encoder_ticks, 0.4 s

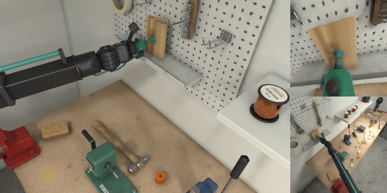R joints 20 98 166 187 69 -21 -68, 1019 -278 430, 100 0 0, 0 -100 1, 0. Torso joints 715. Camera 467 -857 888, 49 54 -68, 76 -65 3
2272,3162,166,187,2839,1807,1269,0,715

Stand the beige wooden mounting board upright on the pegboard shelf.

2272,3157,166,186,2850,1808,1257,0,715
